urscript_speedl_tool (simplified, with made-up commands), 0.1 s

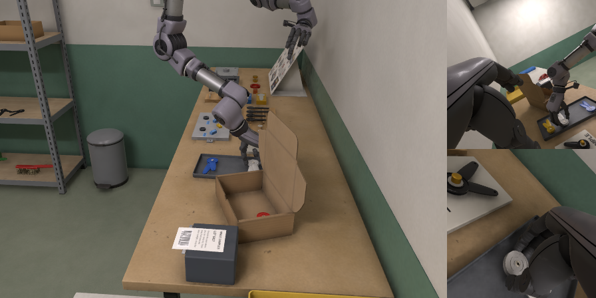R 109 626 1169, 0 100 0, 98 0 22, 33, tips 15 20 124, 22 69 126, 5 68 126, -11 40 64, -27 38 57. L 259 317 1490, -32 82 -48, 15 54 83, 96, tips 15 12 123, 26 -105 124, 5 -106 125, -11 -40 66, -27 -38 60. Base. Camera 1468, 0 44 90, 100 0 0

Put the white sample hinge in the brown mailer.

right: speedl(in_tool([0.000, -0.002, -0.178, 0.00, 0.00, 0.00]), a=5)
right: rq_move(207)
right: set_thumb([0.000, 0.000, 0.000])
right: set_index([0.000, 0.000, 0.000])
right: set_middle([0.000, -0.009, 0.001])
right: set_ring([0.000, 0.000, -0.013])
right: set_little([0.000, 0.000, 0.000])
left: speedl(in_tool([0.000, 0.000, 0.000, 0.00, 0.00, 0.00]), a=5)
left: rq_move(0)
left: set_thumb([0.000, 0.000, 0.000])
left: set_index([0.000, 0.000, 0.000])
left: set_middle([0.000, 0.000, 0.000])
left: set_ring([0.000, 0.000, 0.000])
left: set_little([0.000, 0.000, 0.000])
set_base([0.000, 0.000, 0.00])
